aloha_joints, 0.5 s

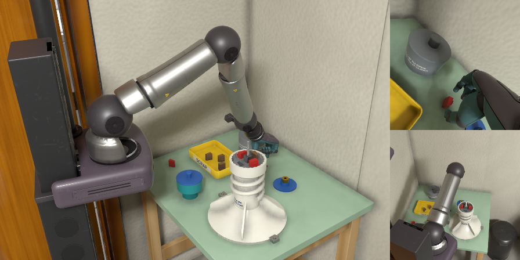R joints -5 66 18 91 24 -13 -44, 597 209 689, 0 0 -100, 90 44 0, 27, tips 15 18 124, 15 76 126, 6 44 74, -10 40 66, -21 39 60. Torso joints 646. Base. Camera -4 -1044 1577, 24 84 -48, 96 -29 -4
[-0.081, 1.154, 0.317, 1.585, 0.417, -0.225, -0.776, 0.28, 0.015, 0.018, 0.124, 0.015, 0.076, 0.126, 0.006, 0.044, 0.074, -0.010, 0.040, 0.066, -0.021, 0.039, 0.060, 0.646, 0.000, 0.000, 0.000]

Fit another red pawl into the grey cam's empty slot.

[-0.056, 1.189, 0.339, 1.561, 0.369, -0.212, -0.795, 0.20, 0.015, 0.023, 0.124, 0.015, 0.070, 0.126, 0.006, 0.044, 0.074, -0.010, 0.040, 0.066, -0.021, 0.039, 0.060, 0.646, 0.000, 0.000, 0.000]
